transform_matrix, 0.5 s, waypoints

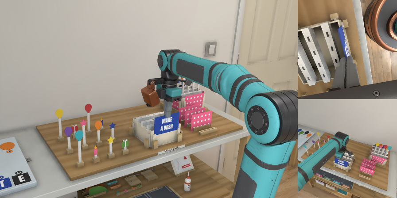R 449 -247 151, 0 0 -100, -92 40 0, 1. Base. Camera -136 785 654, 51 -78 -35, -83 -56 4
matrix: -0.399 -0.917 -0.002 0.449 -0.917 0.399 0.004 -0.247 -0.003 0.003 -1.000 0.151; gripper: 0.001
base: 0.000 0.000 0.000

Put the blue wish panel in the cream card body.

matrix: -0.399 -0.917 -0.002 0.449 -0.917 0.399 0.004 -0.247 -0.003 0.003 -1.000 0.122; gripper: 0.000
